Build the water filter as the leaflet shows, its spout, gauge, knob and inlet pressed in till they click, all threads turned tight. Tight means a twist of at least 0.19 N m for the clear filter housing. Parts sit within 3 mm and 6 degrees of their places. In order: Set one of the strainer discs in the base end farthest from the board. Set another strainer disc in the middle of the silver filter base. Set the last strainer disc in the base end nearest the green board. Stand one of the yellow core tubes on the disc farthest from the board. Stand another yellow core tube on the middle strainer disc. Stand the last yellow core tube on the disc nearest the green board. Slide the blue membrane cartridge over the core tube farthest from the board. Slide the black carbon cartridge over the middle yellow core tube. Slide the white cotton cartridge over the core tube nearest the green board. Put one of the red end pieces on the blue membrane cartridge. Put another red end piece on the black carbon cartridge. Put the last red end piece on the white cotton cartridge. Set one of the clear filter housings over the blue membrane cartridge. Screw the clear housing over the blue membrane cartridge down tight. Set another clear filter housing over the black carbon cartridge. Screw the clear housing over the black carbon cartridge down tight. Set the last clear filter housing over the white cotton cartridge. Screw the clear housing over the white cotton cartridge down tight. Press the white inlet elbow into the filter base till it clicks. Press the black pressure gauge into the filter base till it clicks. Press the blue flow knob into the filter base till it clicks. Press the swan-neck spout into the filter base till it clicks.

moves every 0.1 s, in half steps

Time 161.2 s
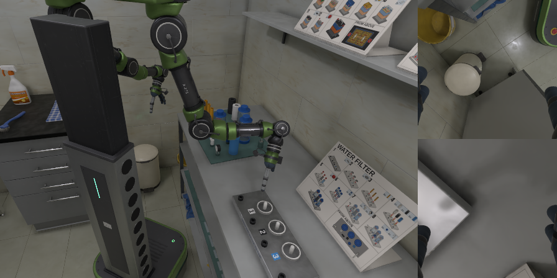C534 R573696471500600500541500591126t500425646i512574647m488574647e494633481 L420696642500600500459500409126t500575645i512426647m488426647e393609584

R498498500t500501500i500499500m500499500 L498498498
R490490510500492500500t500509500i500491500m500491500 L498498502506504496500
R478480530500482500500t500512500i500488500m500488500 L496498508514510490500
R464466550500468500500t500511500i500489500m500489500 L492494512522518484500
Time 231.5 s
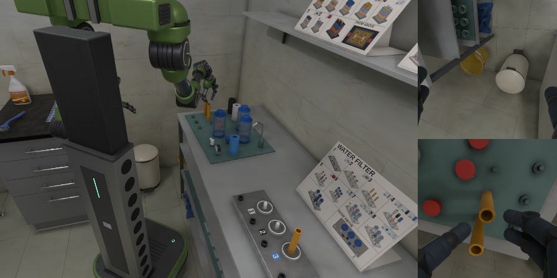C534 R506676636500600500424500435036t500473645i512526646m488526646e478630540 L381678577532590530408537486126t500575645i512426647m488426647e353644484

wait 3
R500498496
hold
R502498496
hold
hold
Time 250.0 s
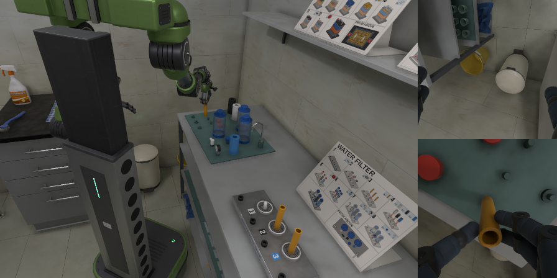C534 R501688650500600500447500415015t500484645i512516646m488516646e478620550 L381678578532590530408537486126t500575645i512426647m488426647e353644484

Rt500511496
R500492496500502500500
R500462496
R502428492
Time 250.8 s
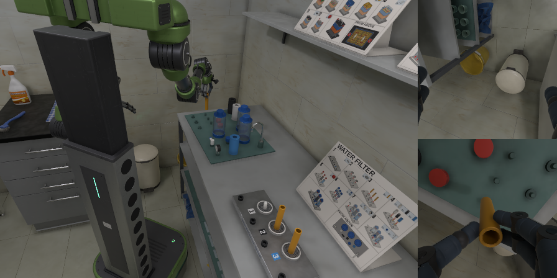C534 R504671643500600501442501419013t500485644i512515646m488515646e478626544 L381678578532590530408538486126t500575645i512426647m488426647e353644484

R532394390498528500500
R532396386498528500500
R532398386498528500500
R532398386498528502500
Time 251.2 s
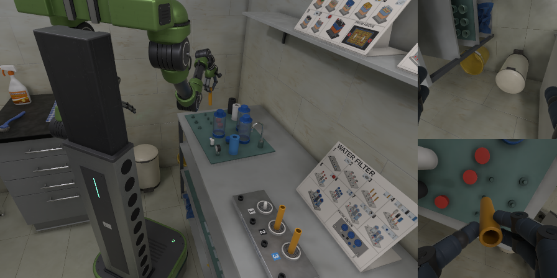C534 R509654626501600501430501428013t500485644i512515646m488515646e479633536 L381678577532590530408538486126t500575645i512426647m488426647e353644484

R532400384498530502500
R536408378498532500500
R538432370496534500500
R540458360496536500500
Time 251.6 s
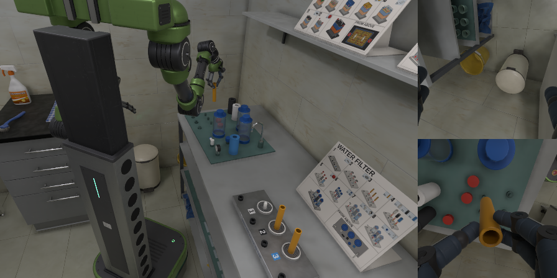C534 R514640608500600501419501441013t500485644i512515646m488515646e481637531 L381678578532590530408537486126t500575645i512426647m488426647e353644484

R542478354498536502500
R544490350498538500500
R544496350498538500500
R544498350498538500500
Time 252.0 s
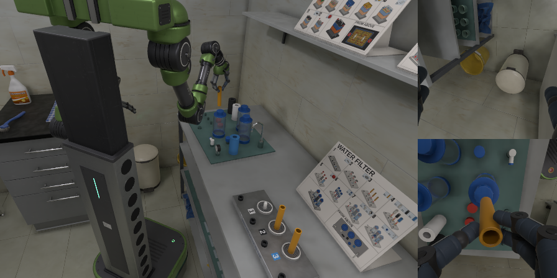C534 R521637585500600501409501458013t500485644i512515646m488515646e483642520 L381678577532590530408537486126t500575645i512426647m488426647e353644484

R544506350498538500500
R544514350498538500500
R542520350496538500500
R542524352496538500500
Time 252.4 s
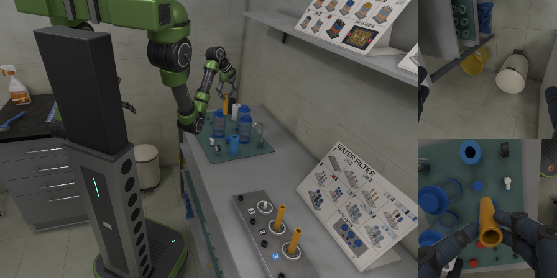C534 R528639562500600501403500477013t500485644i512515646m488515646e483647508 L381678577532590530408537486126t500575645i512426647m488426647e353644484

R542526352498538500500
R542528352498538500500
R542528352498538500500
R542528352498538500500
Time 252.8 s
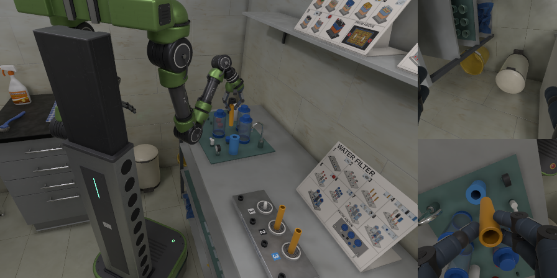C534 R535643539500600501400500497013t500485644i512515646m488515646e480651494 L381678577532590530408537486126t500575645i512426647m488426647e353644484

R542528352498538500500
R542528354498538498500
R542528354498538498500
R542528354498538498500
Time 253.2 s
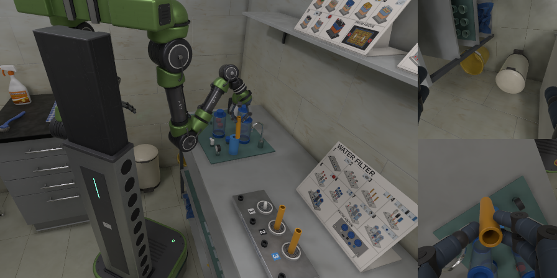C534 R542647517500600501402500518013t500485644i512515646m488515646e475653484 L381678577532590530408537486126t500575645i512426647m488426647e353644484

R542528352498538500500
R544528352498538500500
R544528352498536500500i500490496
R544530352498536498500
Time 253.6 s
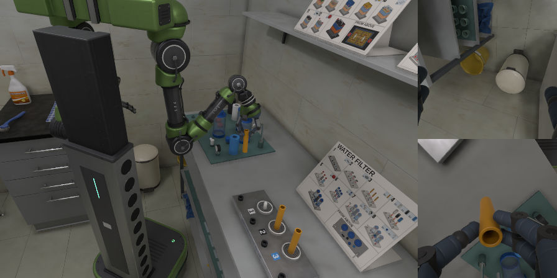C534 R548651497499600501406499535013t500485644i512515646m488515646e472653480 L381678577532590530408538486126t500575645i512426647m488426647e353644484

R542530352498536498500
R542528352498538498500
R542528352498538500500
R544528352498538500500
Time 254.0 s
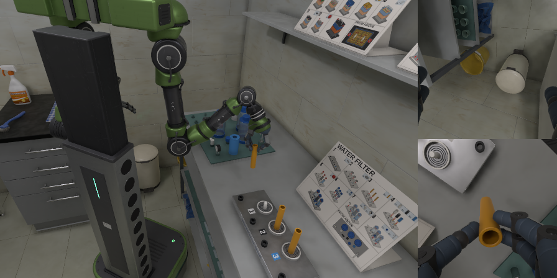C534 R555656471500600501416499555013t500485644i512515646m488515646e473653479 L381678577532590530408538486126t500575645i512426647m488426647e353644484

R544528352498538500500
R542530354498538498500
R540532362498536498500
R536538376498532498500
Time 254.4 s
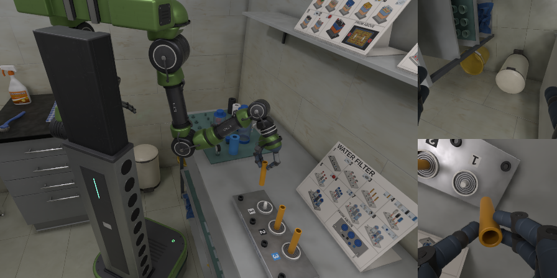C534 R562661449500600501429499571013t500485644i512515646m488515646e480653476 L381678577532590530408537486126t500575645i512426647m488426647e353644484

R526546410498522500500
R516550444498514500500
R506540474
R502522490
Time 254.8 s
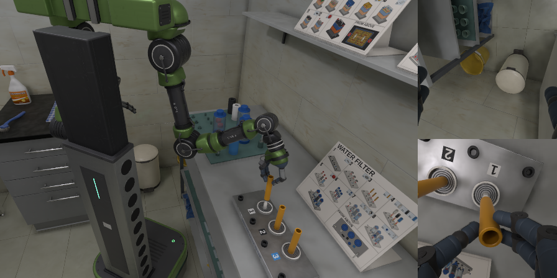C534 R566668437499600501437499577013t500485644i512515646m488515646e482652474 L381678577532590530408537486126t500575645i512426647m488426647e353644484

hold
R498502498498500498500
hold
hold
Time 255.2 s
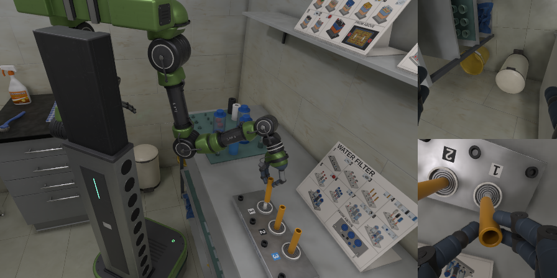C534 R566669437500600500437500578013t500485644i512515646m488515646e481652474 L381678577532590530408537486126t500575645i512426647m488426647e353644484

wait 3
R498498502
R496498502
hold
hold
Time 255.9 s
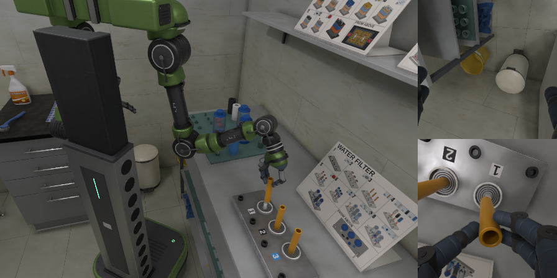C534 R566669437500600500437500578013t500485644i512515646m488515646e481652474 L381678577532590530408537486126t500575645i512426647m488426647e353644484

hold
R500504500504500504500
R502508498508500508500
R502514496
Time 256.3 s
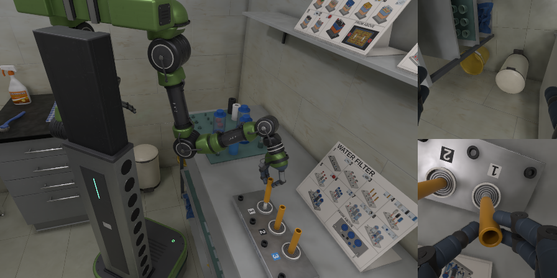C534 R566670437498600502437497578013t500485644i512515646m488515646e482652474 L381678577532590530408537486126t500575645i512426647m488426647e353644484

R502516498
R500516498
R498512500
R498508500
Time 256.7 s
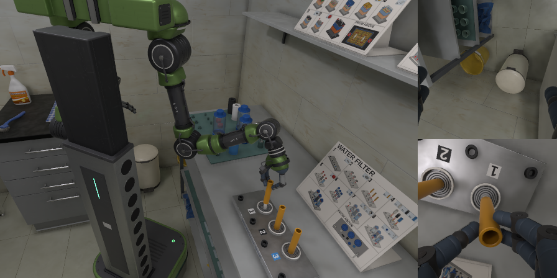C534 R566673437497600503437495578013t500485644i512515646m488515646e483652473 L381678577532590530408537486126t500575645i512426647m488426647e353644484

R498510500
R498518500
R498526500
R498532500
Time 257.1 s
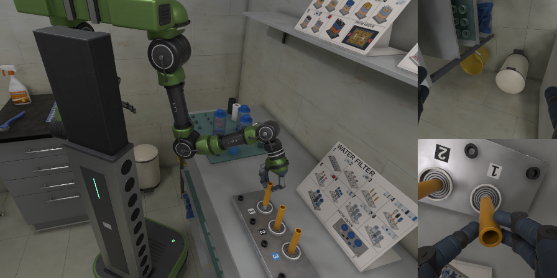C534 R566676437497600503437495578013t500485644i512515646m488515646e482652474 L381678577532590530408537486126t500575645i512426647m488426647e353644484

R498532500
R498528500
R498520500
R498512500
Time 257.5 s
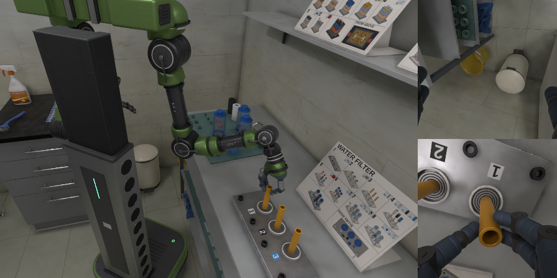C534 R566680437497600503437495578013t500485644i512515646m488515646e480653474 L381678577532590530408537486126t500575645i512426647m488426647e353644484

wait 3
Rt500507498i500492497m500493498
Rt500502499i500497499m500498499
Rt500499500i500501500m500501500
R498494502t500498500i500502500m500502500
